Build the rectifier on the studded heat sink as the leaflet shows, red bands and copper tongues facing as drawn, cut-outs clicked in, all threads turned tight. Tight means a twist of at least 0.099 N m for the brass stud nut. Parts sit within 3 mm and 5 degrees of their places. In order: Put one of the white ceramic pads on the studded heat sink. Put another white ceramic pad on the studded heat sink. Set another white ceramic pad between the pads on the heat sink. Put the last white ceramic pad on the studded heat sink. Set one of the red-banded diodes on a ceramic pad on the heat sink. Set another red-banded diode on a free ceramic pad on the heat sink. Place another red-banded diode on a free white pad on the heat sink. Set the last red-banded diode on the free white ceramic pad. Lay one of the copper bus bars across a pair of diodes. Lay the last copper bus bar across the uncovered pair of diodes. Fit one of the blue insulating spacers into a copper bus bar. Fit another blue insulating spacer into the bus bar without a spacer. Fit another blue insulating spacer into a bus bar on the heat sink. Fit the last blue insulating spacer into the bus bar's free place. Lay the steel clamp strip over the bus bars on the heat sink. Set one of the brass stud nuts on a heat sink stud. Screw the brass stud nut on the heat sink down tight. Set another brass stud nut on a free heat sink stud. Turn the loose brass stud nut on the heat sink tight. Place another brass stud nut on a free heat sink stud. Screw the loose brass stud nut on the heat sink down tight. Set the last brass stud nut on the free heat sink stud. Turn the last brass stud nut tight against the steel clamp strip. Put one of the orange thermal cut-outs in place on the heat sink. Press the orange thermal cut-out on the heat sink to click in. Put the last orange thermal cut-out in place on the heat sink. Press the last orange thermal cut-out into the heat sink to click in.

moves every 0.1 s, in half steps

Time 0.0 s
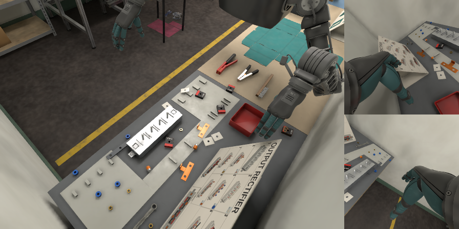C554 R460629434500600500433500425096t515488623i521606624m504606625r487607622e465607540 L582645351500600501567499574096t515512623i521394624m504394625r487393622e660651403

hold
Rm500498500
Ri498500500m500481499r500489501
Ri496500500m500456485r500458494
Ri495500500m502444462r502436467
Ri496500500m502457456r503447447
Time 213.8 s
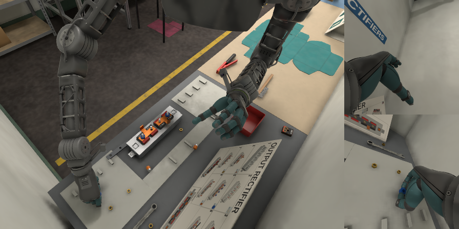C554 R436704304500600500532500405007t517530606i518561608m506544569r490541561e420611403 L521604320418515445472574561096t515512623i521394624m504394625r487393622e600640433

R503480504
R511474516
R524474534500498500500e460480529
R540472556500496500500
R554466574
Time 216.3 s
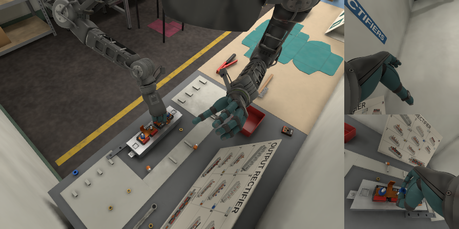C554 R489681377500600500545500410007t517531607i518561608m507544567r490542559e403609445 L521604320418515445472574561096t515512623i521394624m504394625r487393622e600640433

hold
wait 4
R502504498
R504508497
R504510497
R502510500
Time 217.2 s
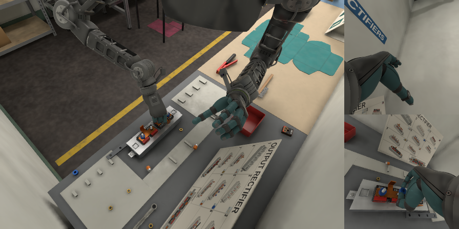C554 R490683376501600500545500410007t517531607i518561608m507544567r490542559e404610445 L521604320418515445472574561096t515512623i521394624m504394625r487393622e600640433

R500512500
R500516500
R500522500
R500524500
R500520500
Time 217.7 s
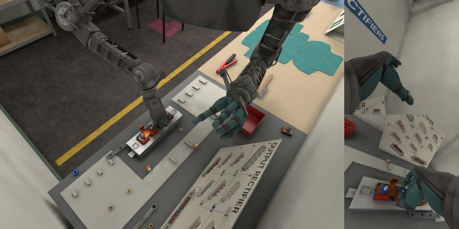C554 R490688376500600500545500410007t517530607i518561608m507544567r490542559e405611445 L521604320418515445472574561096t515512623i521394624m504394625r487393622e600640433

R500514500t500501499i500497499m500500501r500499501
R500506500t500500499i500499500r500500501
Rt500499500i500501500m500500499r500501500
Rt500496501i500503500m500500499r500501499
Rt500494500i500506499
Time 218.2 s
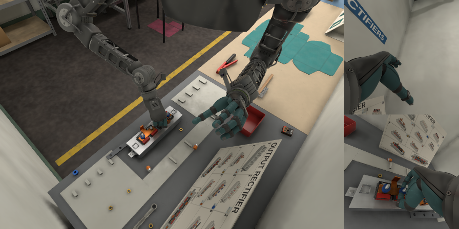C554 R490689376501600500545500410009t517529607i518562608m507544567r490543560e406612445 L521604320418515445472574561096t515512623i521394624m504394625r487393622e600640433

Ri499506500m500500504r500498503
Rt500499499m500500505r500498504
Rt500501500i499502500m500500506r500499505
Rm500500503r500499504
Rm500500503
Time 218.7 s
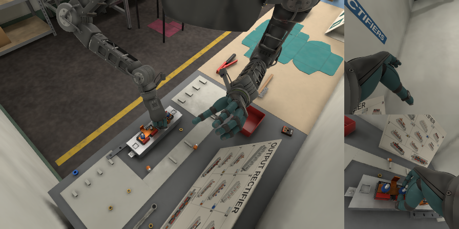C554 R490689376500600500545500410015t517526607i517568608m506543572r490541564e406612445 L521604320418515445472574561096t515512623i521394624m504394625r487393622e600640433

Rm500500503
Rm499500504
hold
R500498500t500499500i500501500
R500484500
